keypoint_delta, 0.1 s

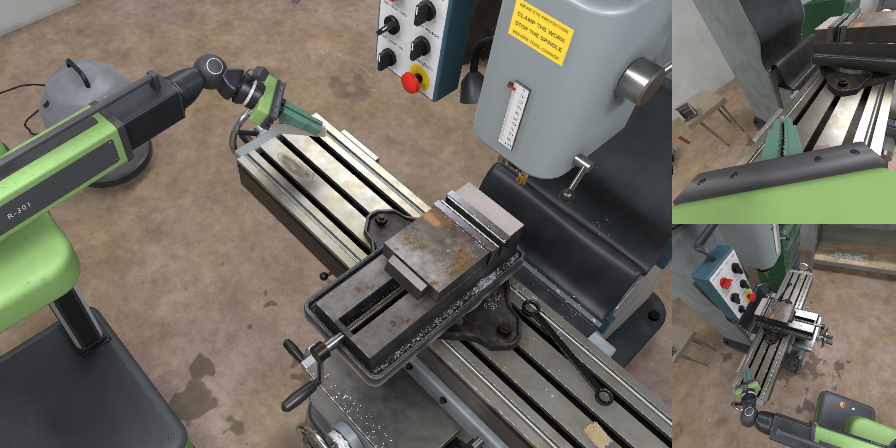R -35 1068 1080, 85 51 -10, -12 0 -99, 5. Camera 2047, 1 80 60, 100 -1 0

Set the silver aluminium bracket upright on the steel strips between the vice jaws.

R500472499499500496500500506
